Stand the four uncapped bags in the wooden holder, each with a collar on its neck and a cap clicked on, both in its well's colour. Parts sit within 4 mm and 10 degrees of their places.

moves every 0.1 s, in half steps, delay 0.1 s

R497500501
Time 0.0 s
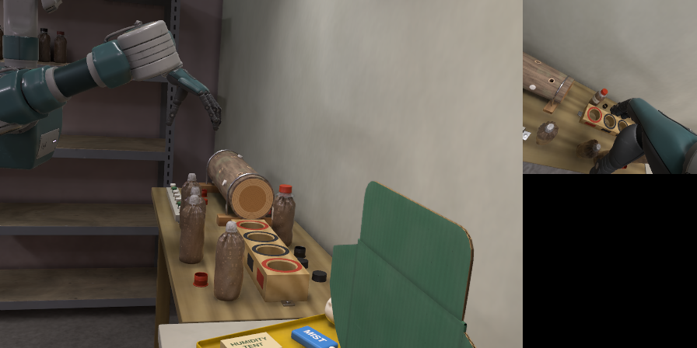C512 R460545618499600500600501504096t515488623i521606624m504606625r487607622l472604602e447501534

B500502501
B501509503
B502519506
B502529509
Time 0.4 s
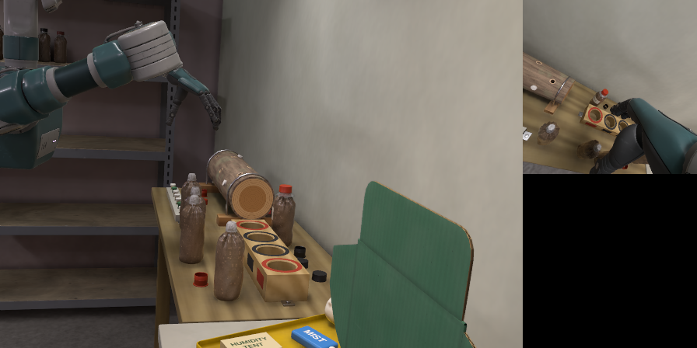C512 R460545620499600500600501504096t515488623i521606624m504606625r487607622l472604602e447501535

B502538512
B503545514
B504551516
B504557517
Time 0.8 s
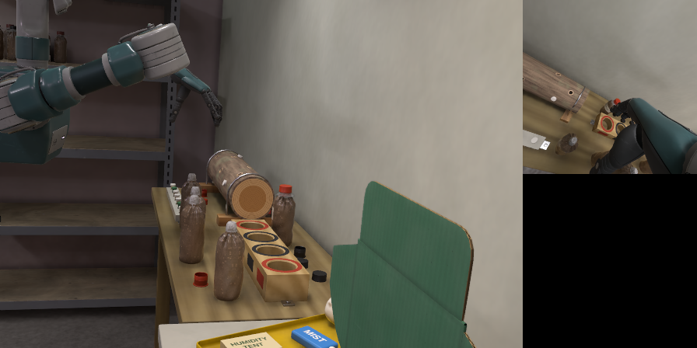C512 R458545642499600500600501508096t515488623i521606624m504606625r487607622l472604602e449501554

B504561519
B504564520
B504565521
B504565520
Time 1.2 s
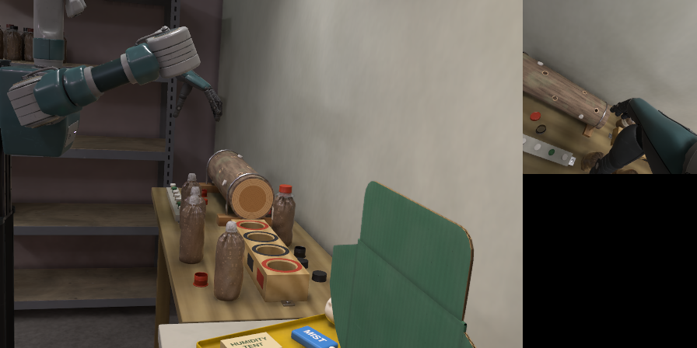C512 R455545673499600500599501513096t515488623i521606624m504606625r487607622l472604602e451501584

B504563520
B504561519
B504557518
B503551516
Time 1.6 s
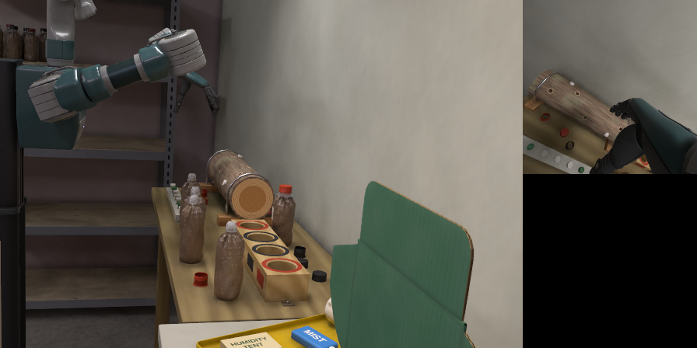C512 R450545706499600500598501519096t515488623i521606624m504606625r487607622l472604602e451501616

B503544514
B503536511
R497498496 B503528509
B501519506
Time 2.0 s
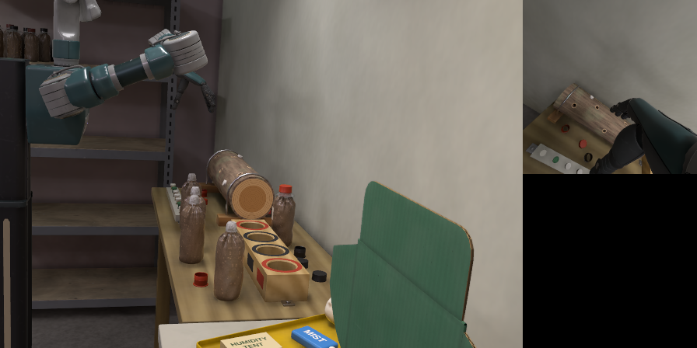C512 R445545728499600500597501523096t515488623i521606624m504606625r487607622l472604602e450501640

B501510503
hold
hold
hold
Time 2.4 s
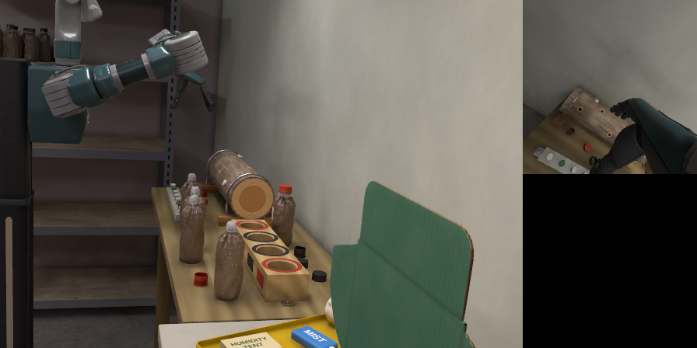C512 R445545732499600500597501524096t515488623i521606624m504606625r487607622l472604602e449501646

hold
hold
hold
hold
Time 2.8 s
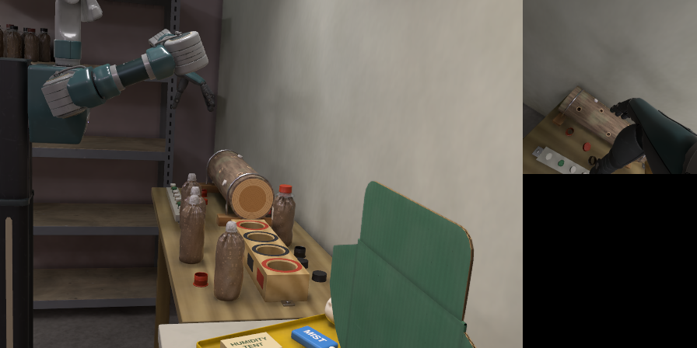C512 R445545731499600500597501524096t515488623i521606624m504606625r487607622l472604602e449501646

hold
hold
E490500
E465500
E431500
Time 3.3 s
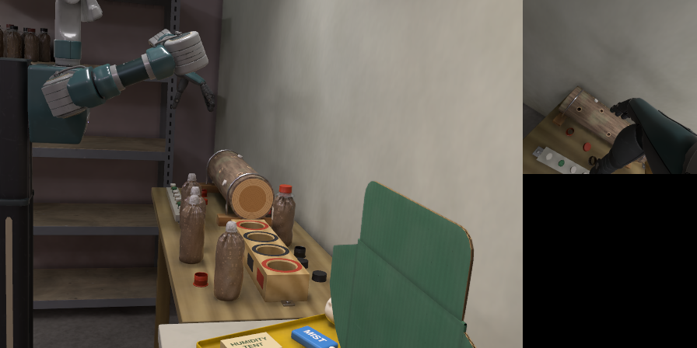C512 R445545732499600500597501524096t515488623i521606624m504606625r487607622l472604602e449501646

E401500
E384500
E387500
E408500
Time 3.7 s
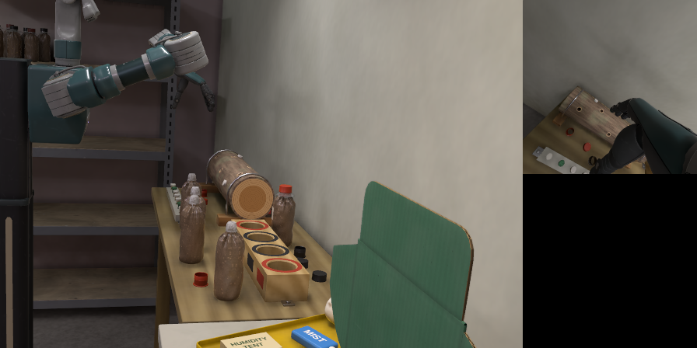C512 R445545732499600500597501524096t515488623i521606624m504606625r487607622l472604602e449501646

E443500
hold
hold
hold
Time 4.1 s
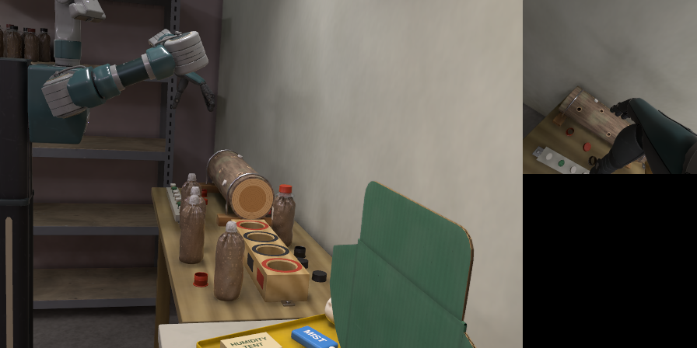C512 R445545731499600500597501524096t515488623i521606624m504606625r487607622l472604602e449501646

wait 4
Rr500498500
Ri501500500m501500500r500475500l501490505
Ri502500500m502500500r501445484l504460505
Ri502500500r502441458l507438483
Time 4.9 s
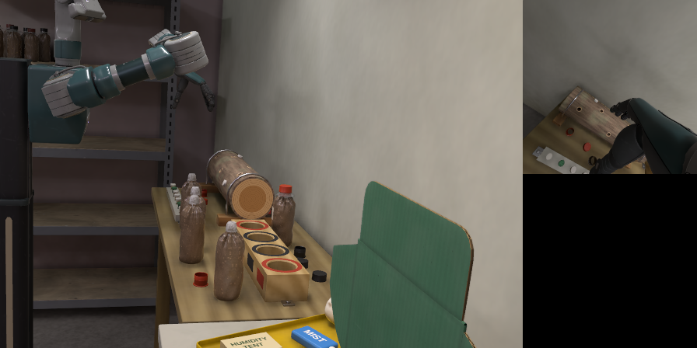C512 R445545731499600500597501524096t515488623i521606624m504606625r487599622l472602603e449501646

Rr502463446l506449456
Rr501488463l503477457
Rr501499485l500498474
Rr500501497l500500494
